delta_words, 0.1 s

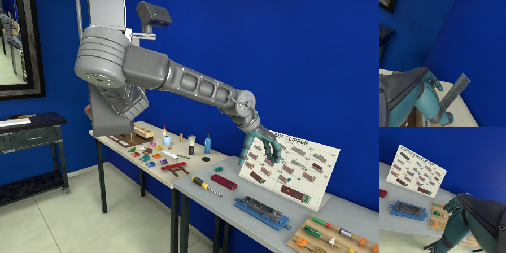R 226 317 681, 0 100 0, 92 0 39, 96, tips 15 -12 123, 21 106 124, 4 106 125, -13 107 122. L -514 542 1947, 69 44 58, 64 0 -77, 37, tips 15 -11 125, 15 -82 126, 6 -43 74, -10 -40 66. Base. Camera 1534, 1 30 95, 100 -3 0

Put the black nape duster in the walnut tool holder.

R right 0 L left 13 up 13 near 13 open 1t500500500i500500500m500500501r500500499 B500500500
